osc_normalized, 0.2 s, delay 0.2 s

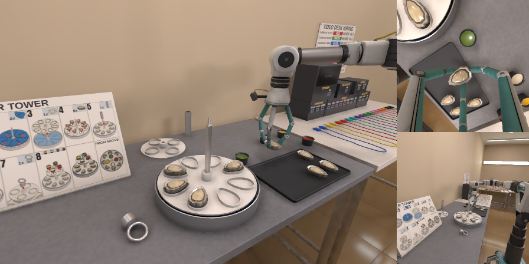R 503 -293 917, -1 0 -100, 26 -97 0, 44, tips 0 -29 199, 24 14 200, -25 15 199. Base. Camera 185 405 1253, 65 -65 -38, -70 -71 1

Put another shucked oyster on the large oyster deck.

[0.146, 0.237, 0.062, -0.002, -0.006, -0.008, 0.66, 0.000, 0.010, 0.000, -0.010, -0.004, -0.002, 0.010, -0.002, 0.004, 0.000, 0.000, 0.000]
